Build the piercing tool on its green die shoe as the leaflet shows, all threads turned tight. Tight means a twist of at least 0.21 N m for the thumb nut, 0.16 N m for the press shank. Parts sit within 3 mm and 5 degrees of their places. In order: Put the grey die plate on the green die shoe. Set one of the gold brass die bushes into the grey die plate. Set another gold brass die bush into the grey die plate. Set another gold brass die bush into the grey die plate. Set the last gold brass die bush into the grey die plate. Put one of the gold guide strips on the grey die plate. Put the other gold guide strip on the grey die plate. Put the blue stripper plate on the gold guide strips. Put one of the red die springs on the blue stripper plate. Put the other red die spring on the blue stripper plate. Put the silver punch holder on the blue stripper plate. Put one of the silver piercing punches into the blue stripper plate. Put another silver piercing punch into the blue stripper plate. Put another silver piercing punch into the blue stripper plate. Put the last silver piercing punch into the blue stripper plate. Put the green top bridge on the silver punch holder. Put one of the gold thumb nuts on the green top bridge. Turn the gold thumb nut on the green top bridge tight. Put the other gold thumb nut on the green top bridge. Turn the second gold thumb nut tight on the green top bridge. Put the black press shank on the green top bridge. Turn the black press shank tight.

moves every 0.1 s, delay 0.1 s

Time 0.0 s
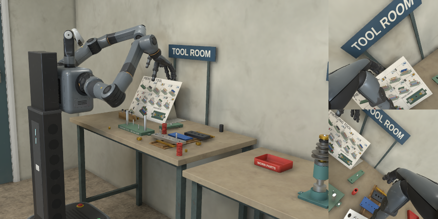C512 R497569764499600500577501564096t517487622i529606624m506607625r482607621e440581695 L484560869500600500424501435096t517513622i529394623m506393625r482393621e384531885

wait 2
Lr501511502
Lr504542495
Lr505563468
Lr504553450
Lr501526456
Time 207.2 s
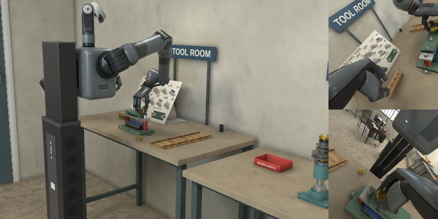C512 R468619793500600500427500432024t517523623i525564625m506564625r487540567e496518746 L418599870500600500402500479018t517471624i525436625m506436625r487460567e327586819

R501501500500513500500t501512498i500496499m500496498r500500497e509502491
R501501500500525500500t501514497i500494498m500494497e519505480
R500501499500539500500t501512497r500500497
R500501499501550501500t501513497i499492498m500492497r500500497
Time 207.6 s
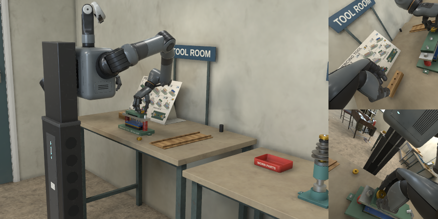C512 R468620794500600500411500454022t517526623i525564625m506564624r487540564e500519742 L418599870500600500402500479018t517471624i525436625m506436625r487460567e327586820

R499500500501554501500r500500497
R498500501500555501500t502512497r500500497
R498500501500555501500
R498500501501554500500t502513497i500494498m500493498r500500497
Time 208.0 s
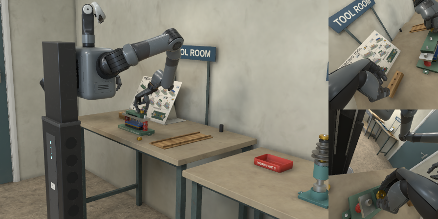C512 R467620794500600499406500533022t516525623i525563625m506563624r487540561e509516726 L419599870500600500402500479018t517471624i525436625m506436625r487460567e327586820

R498500502501554500500
R498499502501554500500
R499499501501554500500i500496499r500501498e501498492
R499500501500554500500
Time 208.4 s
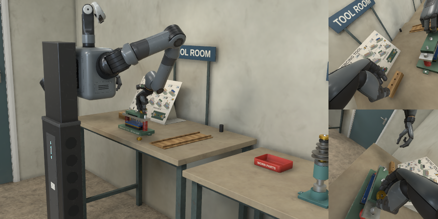C512 R467620794500600500461500592022t516525623i525562624m506563625r487540558e511512716 L419599870500600500402500479018t517471624i525436625m506436625r487460567e328586820

R499500501500554500500e498506516
R499500501500555500500t503515497r500502499
R499500501500555500500e489508537
R498500501500554499500
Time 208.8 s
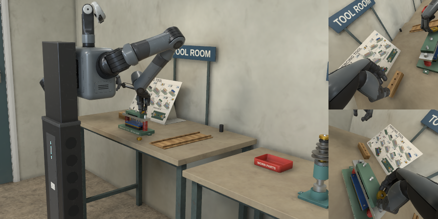C512 R468620794499600499542501591022t516525623i525563624m506563625r486542556e510514720 L419599870500600500402500479018t517471624i525436625m506436625r487460567e327586820

R498500501500554499500e483513543
R499500501500554500500
R499501501500554500500e483519534
R499501501500551500500t502509498i500496499m500495498
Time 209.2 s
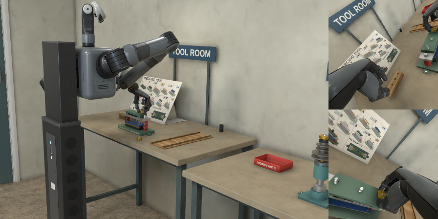C512 R468619794499600500595501532022t516526624i525564625m506564625r486543556e504520737 L418599870500600500402500479018t517471624i525436625m506436625r487460567e327586819

R498500501499536500500t500503500i500499500m500499500
R498501501499519500500t500499500i500501500m500501500
R498501501500508500500t500499500i500501500m500501500
Rt500498500i500502500m500502500
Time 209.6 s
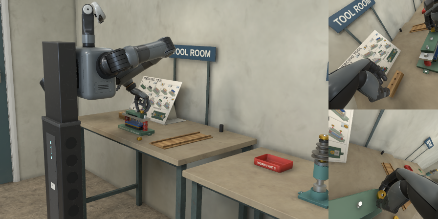C512 R468619794500600500599500486024t516525624i525565625m506566625r486543556e500526745 L418599870500600500402500479018t517471624i525436625m506436625r487460567e327586820

Rt500497500i500502500m500502500
Rt500494500i501508500m500507500r500499502
Rt500494500i501511500m500510499r500498506
Rt501496500i501508500m500508499r500497506
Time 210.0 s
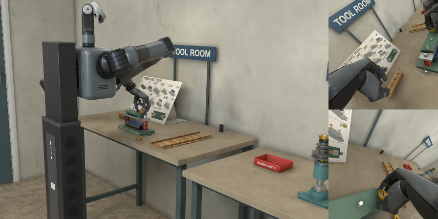C512 R467620794500600500599500485033t516521624i526570625m506571625r486543557e500526745 L418599870500600500402500479018t517471624i525436625m506436625r487460567e327586820

Ri500503500m500503500r500498507
Rr500499505
R500500500500495500500m500499500r500500504
R500500500500483500500
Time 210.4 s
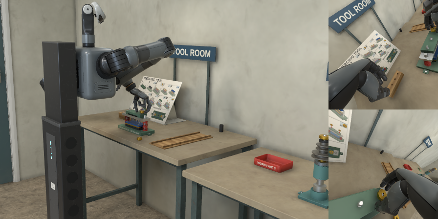C512 R467620794500600500599500486041t517518624i526576625m506576625r487540565e500526745 L418599870500600500402500479018t517471624i525436625m506436625r487460567e327586820

R500500500500469500500e506485488
R500500499500456500500
R500499499500449500500e513480472
R499499499500447500500
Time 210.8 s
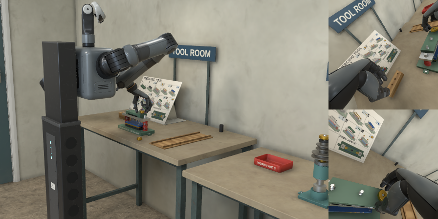C512 R467620794500600499593500538041t517518624i526576625m506575625r487540566e503521740 L418599870500600500402500479018t517471624i525436625m506436625r487460567e327586820

R499499499500446500500e516485462
R499499500501446500500e515487460
R499499499501446500500
R500500499500446500500e509494466
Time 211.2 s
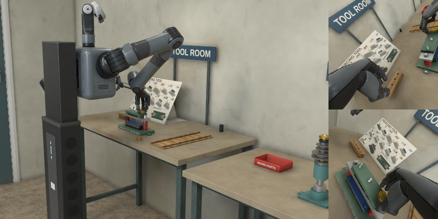C512 R467619794500600500536500593041t517518624i526576625m506575625r487540566e509514725 L418599870500600500402500479018t517471624i525436625m506436625r487460567e327586819

R501500499500446500500
R501500500500446500500
R502500500499446501500
R502500500499446501500
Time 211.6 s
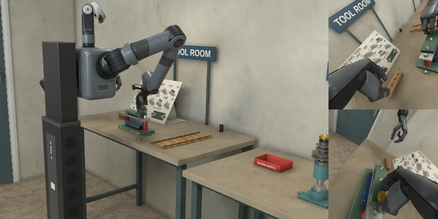C512 R467620794501600500457500590041t517518624i526576625m506575625r487540566e511512715 L418599870500600500402500479018t517471624i525436625m506436625r487460567e327586820

R502499500500446500500e496506521
R502500500500446500500
R502500500499446500500
R502500500499446500500
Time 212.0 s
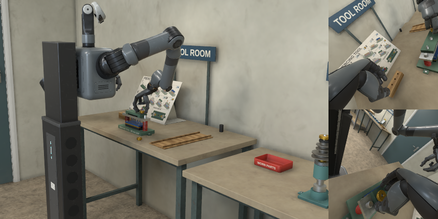C512 R467620793501600501404500529041t517518624i526576625m506575625r487540566e509514723 L418599870500600500402500479018t517471624i525436625m506436625r487460567e327586820

R501500501499447500500t500505500i499494500m500495500
R501500502499447500500
R500500502499452500500t500505500i499494500m500495500e477507535
R500500501499468499500t500505500i499493500m500495500
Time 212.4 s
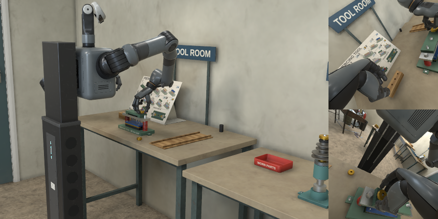C512 R468620793499600500412500452033t517522624i526570625m506571625r487540566e503519738 L418599870500600500402500479018t517471624i525436625m506436625r487460567e327586820

R499500501500483499500t500504500i499493500m500495500
R499500501500493500500t500505500i499493500m500495500
Rt500505500m500495500
Rt500501500i500497499m500499500
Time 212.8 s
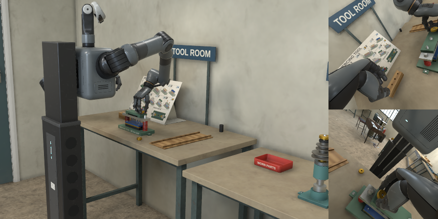C512 R468620793500600500426500433023t517526624i525565626m506566625r487540566e498520745 L418599870500600500402500479018t517471624i525436625m506436625r487460567e327586820

Rt500505498i500495498m500498498
R500500501500505500500t501510497i499492497m500495497r500500497
R500500500500515500500t501514496i499491497m500493497
R500499500500528500500t501513497m500494498r500500497
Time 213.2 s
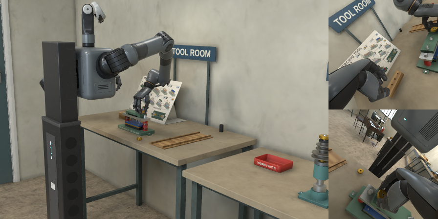C512 R468620793500600500422500437022t517527623i525564625m506565624r487540565e498520745 L418599870500600500402500479018t517471624i525436625m506436625r487460567e327586820

R499499501501542500500r500500497
R499499501501551500500r500500497e520489464
R499498501501554501500r500500497
R498498501501555501500
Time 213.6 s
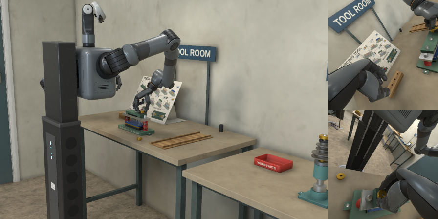C512 R468620793501600500400501497021t517527623i525563625m506565624r487540561e505517734 L419599870500600500402500479018t517471624i525436625m506436625r487460567e327586820

R498499502501555501500r500501497
R499498502501554501500
R499498502501554500500
R499499502500554500500r500501498
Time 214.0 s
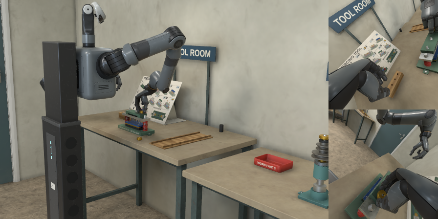C512 R467620793500600500431500572021t517526624i525563625m506565624r487541558e511513718 L419599870500600500402500479018t517471624i525436625m506436625r487460567e327586820

R499499502500554500500
R499499502501554500500
R500499502501554499500e498506518
R500499501500554499500
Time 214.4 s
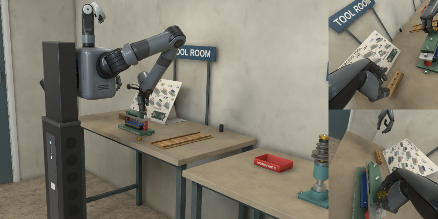C512 R467620794499600500506500600021t516526624i525563625m506565624r487542557e511513716 L418599870500600500402500479018t517471624i525436625m506436625r487460567e327586820

R500499501500554499500e488508538
R500499501500554499500e484509542
R500500501500554499500
R500500500500554499500e482518538
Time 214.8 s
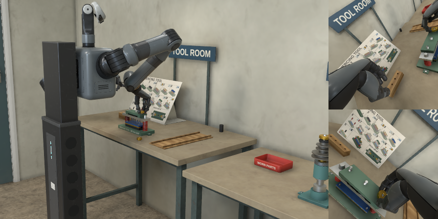C512 R467620794499600500577501564021t516527624i525563625m506565624r487542556e507517730 L418599870500600500402500479018t517471624i525436625m506436625r487460567e327586820

R500500500500554500500
R500500500500548500500t502508498i500496499m500497499
R499500499500532500500t500501500i500499500m500499500e491512515
R499500499500517500500t500499500i500501500m500501500
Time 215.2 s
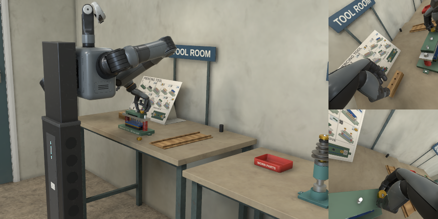C512 R468620794500600500600500495021t516527623i525563625m506565624r487542556e502525743 L418599870500600500402500479018t517471624i525436625m506436625r487460567e327586820

Rt500498500i500501500m500501500
Rt500498500i500502500m500502500
R499500500500500500500t500497500i500502500m500502500
Rt500493500i501509500m500507500r500499503
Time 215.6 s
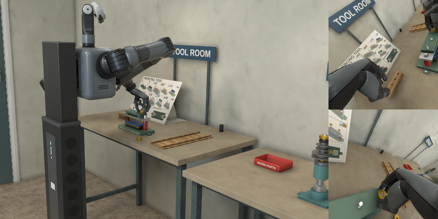C512 R468620794500600500599500485026t516524624i525566625m506568625r487542556e500526745 L418599870500600500402500479018t517471624i525436625m506436625r487460567e327586820

R500500500t500494500i501511499m500508500r500499505
Ri501509499m500506500r500499508
Ri500503500m500502500
R500500500500497500500i500499500r500499505
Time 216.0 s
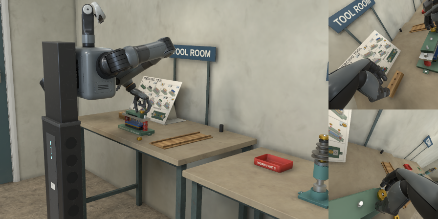C512 R467620794500600500599500485041t516519624i526576624m506575625r487541563e500526745 L418599870500600500402500479018t517471624i525436625m506436625r487460567e327586820

R500500500500485500500
R500499500500471499500
R500499499500459500500r500500501e509483482
R500499499500451500500
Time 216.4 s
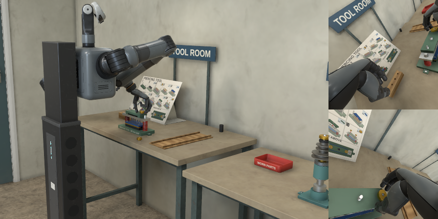C512 R467620794500600500599500516041t516518624i526575624m506575625r487540566e501524743 L418599870500600500402500479018t517471624i525436625m506436625r487460567e327586820

R499500499500447500500e515481468
R499500499500446500500
R499499500500446500500e515487460
R499499500500446500500
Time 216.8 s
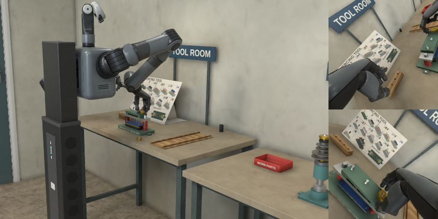C512 R467620794500600499558500581041t516518624i526575624m506575625r487540567e507517730 L418599870500600500402500479018t517471624i525436625m506436625r487460567e327586819

R500500499500446500500e510492465
R501500499500446501500
R501500499500447501500
R501500499500447501500
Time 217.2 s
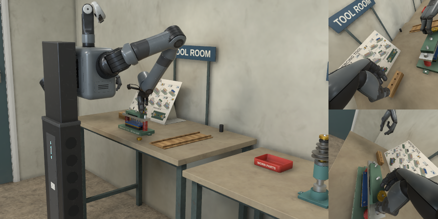C512 R467620794501600500481500598041t516518624i526575624m506575625r487540567e511513716 L418599870500600500402500479018t517471624i525436625m506436625r487460567e327586819

R501499499500446500500
R502499500500446500500e496504519
R502500501499447500500
R502500500499447500500
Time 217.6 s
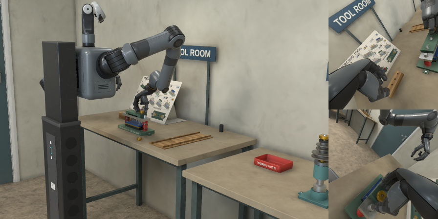C512 R467620793501600501416500554041t516518624i526575624m506575625r487540567e511513719 L418599870500600500402500479018t517471624i525436625m506436625r487460567e327586819

R502500501499446500500
R502500501499446500500t501504500i500497500m500496500
R501500501499447500500t501505500i500496500m500495500
R500500502499451500500t500505500i500496500m500495500
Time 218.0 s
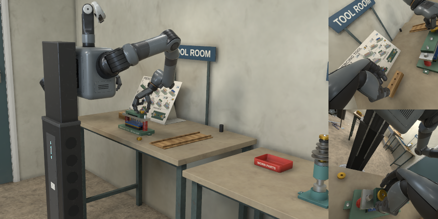C512 R468620793500600501403500476037t517520624i526574624m506573625r487540567e506517733 L418599870500600500402500479018t517471624i525436625m506436625r487460567e327586819

R499500502499465499500t500505500i500496500m500495500
R499499501499480499500t500504500i500496500m500495500
R500499500500492500500t500504500i500496500m500495500
R500500500500498500500t500504500i500496500m500495500
